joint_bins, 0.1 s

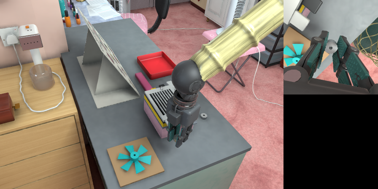R joints 144 20 39 121 -49 -51 -28, 594 -49 103, 0 0 -100, -100 0 0, 21. Torso joints 505. Base. Camera 331 394 705, 52 -55 -65, -71 -70 2

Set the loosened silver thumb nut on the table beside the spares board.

126 119 123 130 127 139 151 0 128 128 128 128
